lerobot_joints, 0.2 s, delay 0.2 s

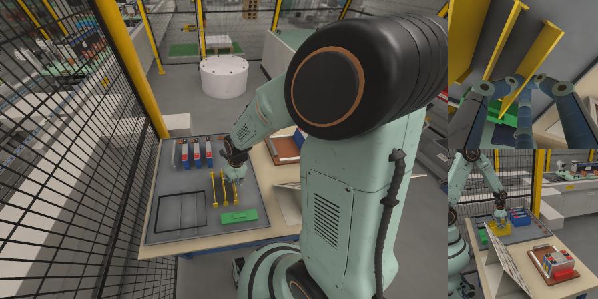R joints -17 20 128 -2 28 109, 356 112 92, -1 0 -100, 0 -100 0, 0, tips 0 -7 146, 6 5 145, -4 5 146. Torso joints 319. Base. Camera 44 200 705, 63 -9 -77, -14 -99 0
{"j1.pos": -17.2, "j2.pos": 20.2, "j3.pos": 128.1, "j4.pos": -2.4, "j5.pos": 28.0, "j6.pos": 109.4, "grip.pos": 0, "thumb_x.pos": 0.0, "thumb_y.pos": -7.3, "thumb_z.pos": 146.1, "index_x.pos": 5.7, "index_y.pos": 5.5, "index_z.pos": 145.1, "middle_x.pos": -4.4, "middle_y.pos": 5.2, "middle_z.pos": 145.6, "t1.pos": 318.5, "forward.pos": 0.0, "left.pos": 0.0, "turn_left.pos": 0.0}

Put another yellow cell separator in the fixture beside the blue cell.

{"j1.pos": -17.1, "j2.pos": 18.1, "j3.pos": 127.9, "j4.pos": -2.3, "j5.pos": 30.3, "j6.pos": 109.1, "grip.pos": 28, "thumb_x.pos": 0.0, "thumb_y.pos": 22.5, "thumb_z.pos": 124.2, "index_x.pos": -26.0, "index_y.pos": -15.1, "index_z.pos": 113.8, "middle_x.pos": 27.7, "middle_y.pos": -15.8, "middle_z.pos": 112.6, "t1.pos": 318.5, "forward.pos": -0.1, "left.pos": 0.0, "turn_left.pos": 0.0}
